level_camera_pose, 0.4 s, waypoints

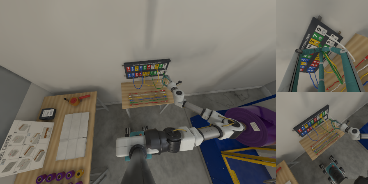R 274 815 585, -19 35 91, 6 93 -35, 3, tips 0 -9 199, 7 1 196, -7 1 197. Base. Camera 1136, -1 89 45, 100 1 0
R569704396481535591506593465003t500500500i500500500m500500500 B500500500

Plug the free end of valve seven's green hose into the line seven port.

R566713418483535592506594465009t500501500i483493492m518492491
